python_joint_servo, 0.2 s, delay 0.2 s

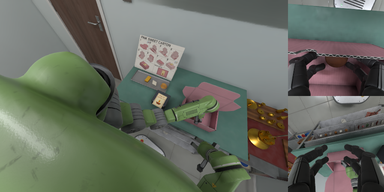R joints -2 -68 54 130 140 117 53, 304 -192 946, 37 0 -93, 0 100 1, 43, tips 19 -29 147, 18 30 147, -18 29 147, -18 -29 147. L joints -36 26 8 67 135 127 95, 490 -94 812, 0 0 -100, -25 97 0, 53, tips 19 35 134, 18 -34 141, -18 -34 133, -18 34 141. Torso joints 724. Base. Camera 82 41 1553, 38 31 -87, 64 -77 0
right.servo_j([-0.041, -1.180, 0.947, 2.274, 2.449, 2.037, 0.928])
right.gripper.move(0.043)
right.move_thumb(0.019, -0.029, 0.147)
right.move_index(0.018, 0.030, 0.147)
right.move_middle(-0.018, 0.029, 0.147)
right.move_ring(-0.018, -0.029, 0.147)
left.servo_j([-0.620, 0.446, 0.147, 1.177, 2.354, 2.211, 1.660])
left.gripper.move(0.053)
left.move_thumb(0.019, 0.035, 0.134)
left.move_index(0.018, -0.034, 0.141)
left.move_middle(-0.018, -0.034, 0.133)
left.move_ring(-0.018, 0.034, 0.141)
torso.move(0.724)
base.move(0.000, 0.000, 0.000)

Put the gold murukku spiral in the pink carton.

right.gripper.move(0.042)
right.move_index(0.018, 0.029, 0.147)
right.move_middle(-0.018, 0.030, 0.147)
left.servo_j([-0.618, 0.409, 0.300, 1.220, 2.154, 2.502, 1.457])
left.gripper.move(0.055)
left.move_thumb(0.019, 0.036, 0.136)
left.move_index(0.018, -0.035, 0.136)
left.move_middle(-0.018, -0.037, 0.137)
left.move_ring(-0.018, 0.036, 0.138)
